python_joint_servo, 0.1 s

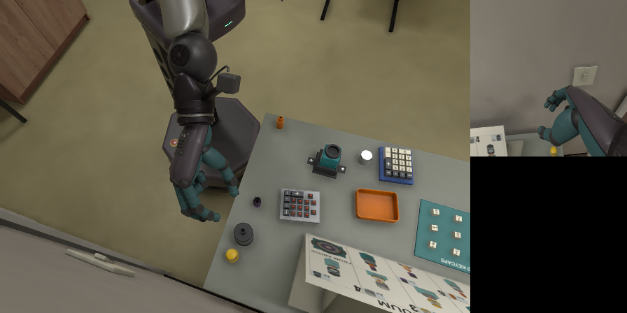R joints 16 25 -10 96 120 -9 -57, 643 -264 402, 65 10 -75, 23 -97 6, 38, tips 15 20 124, 24 73 125, 6 74 125, -10 40 66, -22 39 60. Torso joints 747. Base. Camera 803 -312 891, -39 21 -89, 60 80 -7
arm.servo_j([0.272, 0.437, -0.180, 1.676, 2.094, -0.155, -0.994])
arm.gripper.move(0.038)
arm.move_thumb(0.015, 0.020, 0.124)
arm.move_index(0.024, 0.073, 0.125)
arm.move_middle(0.006, 0.074, 0.125)
arm.move_ring(-0.010, 0.040, 0.066)
arm.move_little(-0.022, 0.039, 0.060)
torso.move(0.747)
base.move(0.000, 0.000, 0.000)

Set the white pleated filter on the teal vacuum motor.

arm.servo_j([0.349, 0.579, -0.231, 1.689, 2.045, 0.163, -1.086])
arm.move_little(-0.021, 0.039, 0.060)
